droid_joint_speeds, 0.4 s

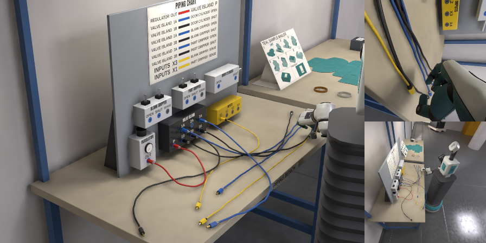R joints -33 12 119 -45 -70 25, 214 -417 42, -25 -65 -72, 93 -37 1, 12, tips 17 28 106, 17 66 108, 7 44 74, -10 40 66, -22 39 59. Torso joints 414. Base. Camera 175 1663 963, 27 -88 -40, -96 -29 -1

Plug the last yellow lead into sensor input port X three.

[0.03, -0.01, -0.02, 0.00, 0.00, -0.01, 0.87, 0.000, 0.000, 0.000, 0.000, 0.000, 0.000, 0.000, 0.000, 0.000, 0.000, 0.000, 0.000, 0.000, 0.000, 0.000, 0.000, 0.000, 0.000, 0.000]
